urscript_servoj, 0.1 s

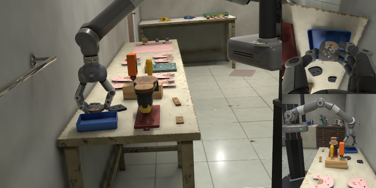R joints -64 64 1 62 -18 63 -24, 370 639 86, 1 1 -100, 32 95 1, 63, tips 0 -43 175, 30 36 177, 0 43 178, -30 40 178. Torso joints 840. Base. Camera -993 926 518, 91 -32 -28, -35 -93 -8
servoj([-1.1127, 1.1147, 0.0162, 1.0816, -0.3186, 1.0925, -0.4114])
rq_move(150)
set_thumb([0.000, -0.043, 0.175])
set_index([0.030, 0.036, 0.177])
set_middle([0.000, 0.043, 0.178])
set_ring([-0.030, 0.040, 0.178])
set_torso([0.840])
set_base([0.000, 0.000, 0.0000])

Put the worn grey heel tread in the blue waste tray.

servoj([-1.1111, 1.1317, 0.0175, 1.0771, -0.3156, 1.0776, -0.4067])
rq_move(174)
set_thumb([0.000, -0.029, 0.173])
set_index([0.030, 0.033, 0.176])
set_middle([0.000, 0.032, 0.176])
set_ring([-0.030, 0.032, 0.176])
set_base([0.000, 0.000, -0.0003])
